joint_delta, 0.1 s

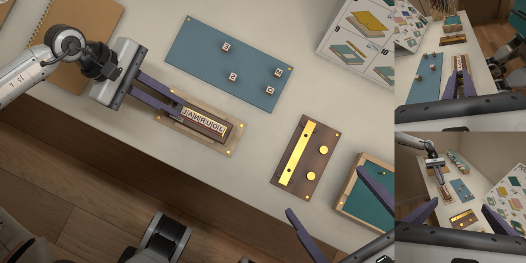R joints 62 49 -25 136 -90 82 20, 391 -78 252, 42 69 -59, 85 -53 -1, 128. L joints 95 77 -107 100 -35 63 -86, 424 235 68, 2 -81 -59, -100 -3 0, 14. Torso joints 236. Base. Camera 306 126 1303, 8 4 -100, 46 -89 0

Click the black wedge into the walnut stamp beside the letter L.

L495499499501500494496493
